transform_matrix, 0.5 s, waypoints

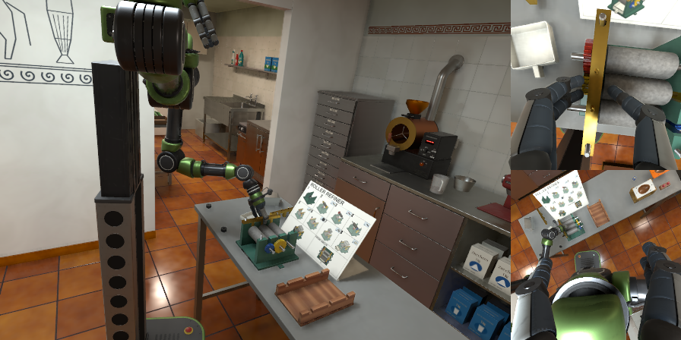R 180 -248 1694, 43 0 -90, -2 -100 -1, 126, tips 0 -75 146, 12 74 147, -12 74 147. L 461 89 974, 31 18 -93, 37 -93 -5, 34, tips 0 26 145, 12 -25 147, -12 -25 146. Base. Camera 163 -1134 1666, 18 92 -34, 98 -16 10
right matrix: 0.902 -0.023 0.432 0.180 -0.025 -1.000 0.000 -0.248 0.432 -0.011 -0.902 1.694; gripper: 0.126; thumb: 0.000 -0.075 0.146; index: 0.012 0.074 0.147; middle: -0.012 0.074 0.147
left matrix: 0.876 0.370 0.310 0.461 0.329 -0.928 0.176 0.089 0.353 -0.052 -0.934 0.974; gripper: 0.034; thumb: 0.000 0.026 0.145; index: 0.012 -0.025 0.147; middle: -0.012 -0.025 0.146
base: 0.000 0.000 0.000

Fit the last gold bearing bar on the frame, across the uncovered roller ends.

right matrix: 0.901 -0.023 0.432 0.180 -0.025 -1.000 0.000 -0.247 0.432 -0.010 -0.902 1.694
left matrix: 0.876 0.367 0.313 0.476 0.328 -0.929 0.172 0.117 0.353 -0.048 -0.934 1.014; index: 0.012 -0.026 0.146
